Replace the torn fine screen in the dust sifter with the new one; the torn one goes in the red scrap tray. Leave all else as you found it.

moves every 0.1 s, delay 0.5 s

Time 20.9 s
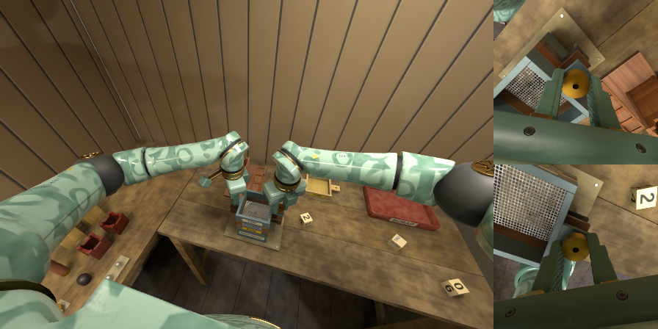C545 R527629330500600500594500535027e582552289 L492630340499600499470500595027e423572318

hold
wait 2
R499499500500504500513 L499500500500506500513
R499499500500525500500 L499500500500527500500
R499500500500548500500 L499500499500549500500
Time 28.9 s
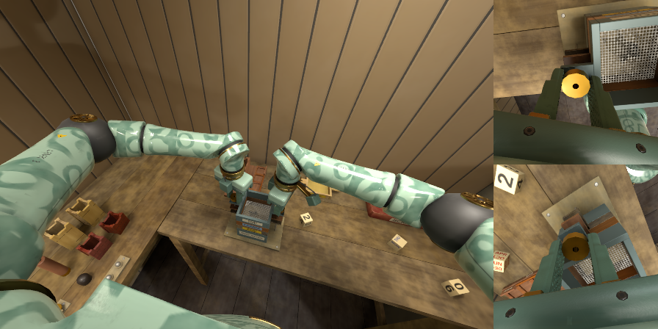C545 R527629330499600500451500413029e583565285 L492630340499600500584501446029e424554324

R500499500501441500500 L500500500500441500500
R500499500500441500500 L500500500501441500500
R500499500501440500500 L500500500501440500500
R500499500501440500500 L500500500500440500500
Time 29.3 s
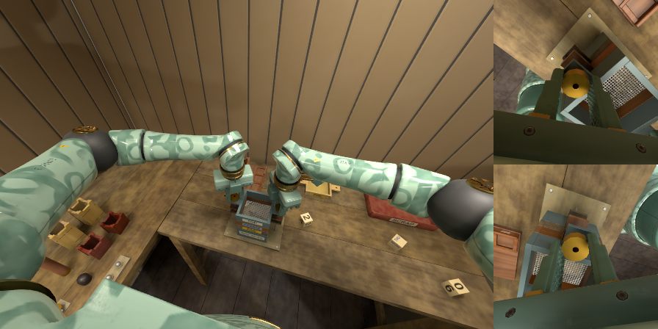C545 R527629330500600500537500407027e584559287 L492630340499600499595501532029e423559323

R500499500501448500513 L500500500500448500511
R500499500501490500500e500501500 L500500500500490500500
R500499500500535500500 L500500500500535500500
R500500499500556500500 L500500499500556499500
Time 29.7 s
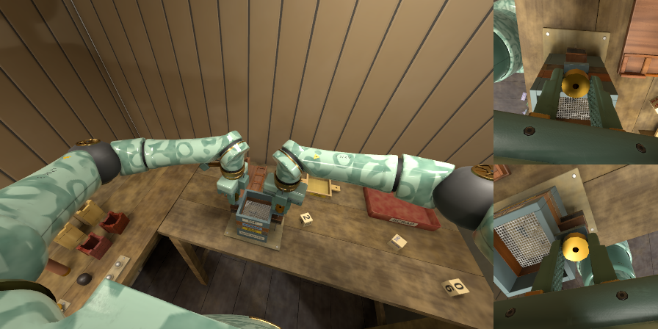C545 R527629330499600500596500471027e583553288 L492630340499600499534501594029e423566321

R500500499500560500500 L500500499500560499500
R499500500500560500500 L500499499500560500500
R500500500500560500500 L500499499500560500500
R500500499500559500500 L500499500500559500500
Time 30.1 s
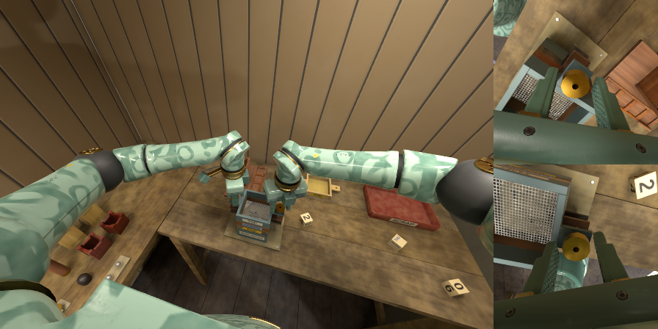C545 R527629330499600500600501510040e583551289 L493630340499600499496501600040e424570319

R500500499500560500500 L500499500500560500500
R500499500500560500500 L500499499500560500500
R500500500500560500500 L500499499500559500500
R500500499500559500500 L500499500500559500500
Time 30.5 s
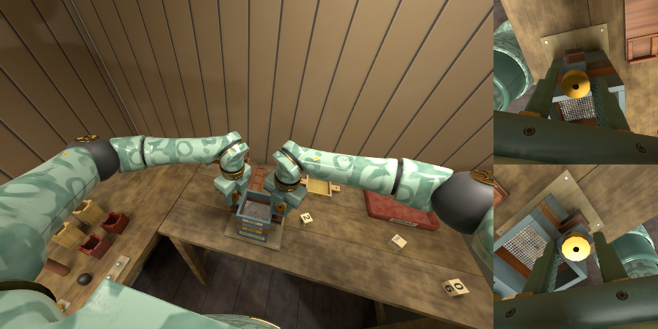C545 R527629330500600500570500428040e584555288 L492630340500600500575501566040e423564321

R500500499500551501483 L500499500500551501483
R500500500500510500500 L500500499500510500500
R500500500500465500500 L500500499500466500500
R499499499500444500500 L500500500500444500500
